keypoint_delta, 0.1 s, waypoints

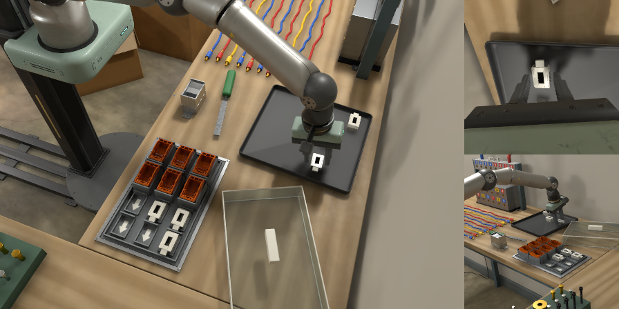R 226 785 542, 18 98 -6, -93 19 30, 40. Base. Camera 814, 1 82 57, 100 -2 0

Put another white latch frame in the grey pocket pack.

R500500500500500499500500500
